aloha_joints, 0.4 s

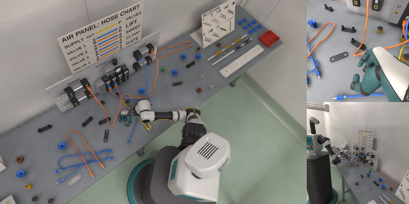R joints -15 38 123 39 -64 64, 392 -273 955, 7 63 -77, 85 -44 -28, 11, tips 17 28 107, 18 65 108, 7 43 74, -10 40 66, -22 39 59. Torso joints 462. Base. Camera 245 167 2301, -1 -44 -90, -97 -21 11
[-0.264, 0.660, 2.149, 0.679, -1.111, 1.115, 0.11, 0.017, 0.028, 0.107, 0.018, 0.065, 0.108, 0.007, 0.043, 0.074, -0.010, 0.040, 0.066, -0.022, 0.039, 0.059, 0.462, 0.000, 0.000, 0.000]

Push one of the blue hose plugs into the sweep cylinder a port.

[-0.425, 0.582, 2.195, 0.642, -0.948, 0.641, 0.12, 0.018, 0.028, 0.107, 0.018, 0.065, 0.108, 0.007, 0.043, 0.074, -0.010, 0.040, 0.066, -0.021, 0.039, 0.059, 0.462, 0.000, 0.000, 0.000]
